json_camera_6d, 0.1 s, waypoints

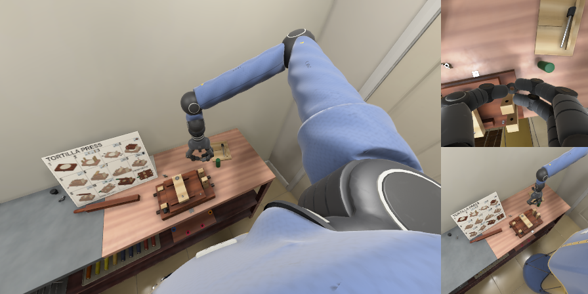R -107 68 844, 0 65 76, 99 -13 11, 9, tips 0 -22 159, 15 10 160, -15 8 160. Base. Head -30 49. Camera 1708, 0 -66 -76
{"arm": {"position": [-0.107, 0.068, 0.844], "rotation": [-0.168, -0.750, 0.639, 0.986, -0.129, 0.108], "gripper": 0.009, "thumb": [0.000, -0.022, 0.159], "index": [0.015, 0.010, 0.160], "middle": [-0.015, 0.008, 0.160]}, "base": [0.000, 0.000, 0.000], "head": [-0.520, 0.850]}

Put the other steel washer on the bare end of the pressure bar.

{"arm": {"position": [-0.127, 0.102, 0.811], "rotation": [-0.178, -0.739, 0.650, 0.984, -0.139, 0.112], "gripper": 0.000, "thumb": [0.000, -0.019, 0.157], "index": [0.015, 0.007, 0.159], "middle": [-0.015, 0.006, 0.159]}, "base": [0.000, 0.000, 0.000], "head": [-0.512, 0.852]}
